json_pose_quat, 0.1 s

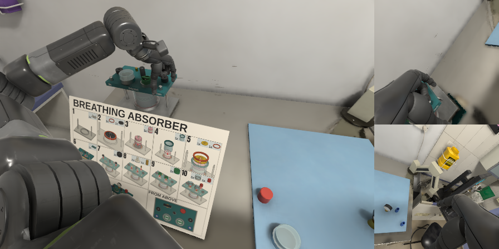R 364 -386 484, 0 0 -100, 100 0 0, 96, tips 15 -12 123, 21 106 124, 4 106 125, -13 107 122, -28 104 102. L 393 457 211, -1 1 -100, -100 -10 1, 56, tips 15 2 125, 15 -95 126, 6 -43 74, -10 -39 64, -22 -39 59. Base. Head 41 45. Camera 52 54 542, 53 47 -71, 66 -75 0
{"right": {"position": [0.364, -0.386, 0.484], "rotation": [0.000, 0.707, 0.707, 0.000], "gripper": 0.096, "thumb": [0.015, -0.012, 0.123], "index": [0.021, 0.106, 0.124], "middle": [0.004, 0.106, 0.125], "ring": [-0.013, 0.107, 0.122], "little": [-0.028, 0.104, 0.102]}, "left": {"position": [0.393, 0.457, 0.211], "rotation": [0.001, 0.740, -0.673, -0.007], "gripper": 0.056, "thumb": [0.015, 0.002, 0.125], "index": [0.015, -0.095, 0.126], "middle": [0.006, -0.043, 0.074], "ring": [-0.010, -0.039, 0.064], "little": [-0.022, -0.039, 0.059]}, "base": [0.000, 0.000, 0.000], "head": [0.720, 0.787]}

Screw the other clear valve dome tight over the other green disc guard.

{"right": {"position": [0.364, -0.386, 0.483]}, "left": {"position": [0.397, 0.404, 0.205], "rotation": [0.001, 0.728, -0.685, -0.003], "gripper": 0.055, "thumb": [0.016, 0.001, 0.125], "index": [0.016, -0.095, 0.126], "middle": [0.006, -0.043, 0.073], "ring": [-0.010, -0.039, 0.065], "little": [-0.021, -0.039, 0.060]}}
